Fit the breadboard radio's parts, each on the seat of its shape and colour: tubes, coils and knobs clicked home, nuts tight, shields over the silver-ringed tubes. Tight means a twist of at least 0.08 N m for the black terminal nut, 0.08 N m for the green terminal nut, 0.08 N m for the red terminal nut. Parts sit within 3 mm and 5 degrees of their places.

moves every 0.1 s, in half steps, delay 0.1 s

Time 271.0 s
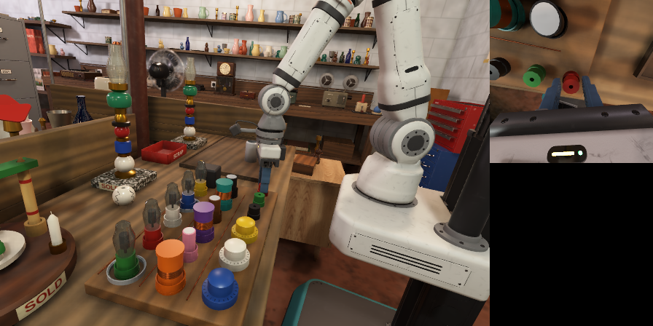C520 R517575404500600500485500599034e568438405

R500500500500386500500
R500500500500386500500
R500500500500388500500
R500500500500388500500
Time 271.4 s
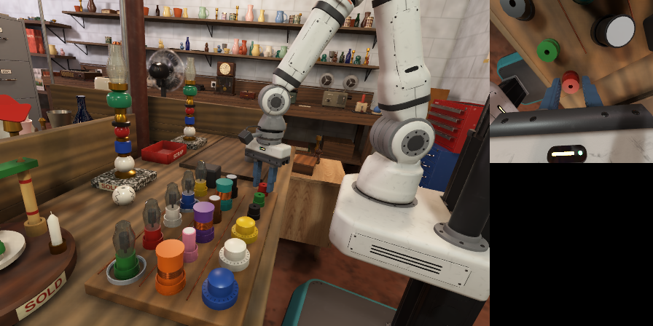C520 R517576403500600500417500556034e568438405

R500498500500386500500
R500498500500386500500
R500500500500386500500
R500500500497386499500
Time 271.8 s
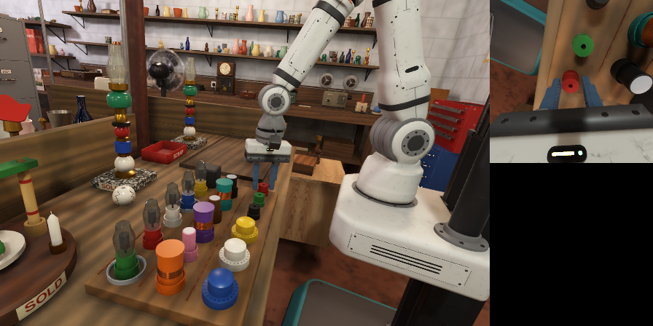C520 R517575403500600500403500477034e568438405

R500500500497386499500
R501500502500388500500
R500500500501388502500
R500500500500412500500
